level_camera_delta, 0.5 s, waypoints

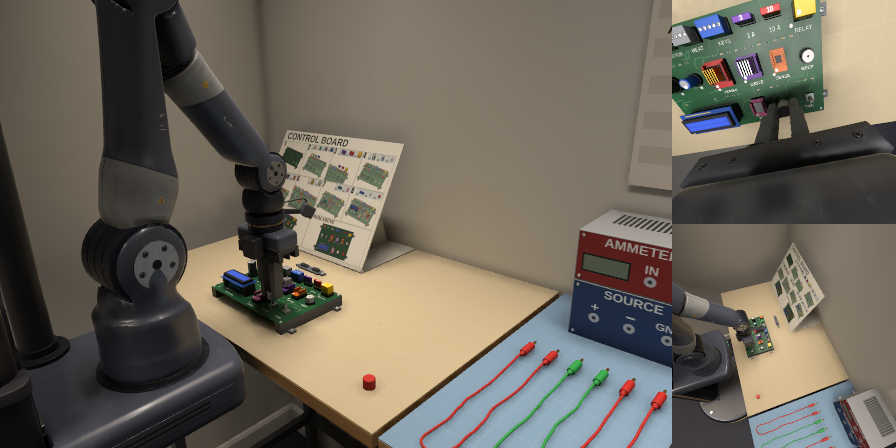R -136 409 853, 0 100 0, 75 0 -67, 17. Base. Camera 1315, -1 32 95, 100 4 0

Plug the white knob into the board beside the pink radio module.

R500504500500500500483 B500500500
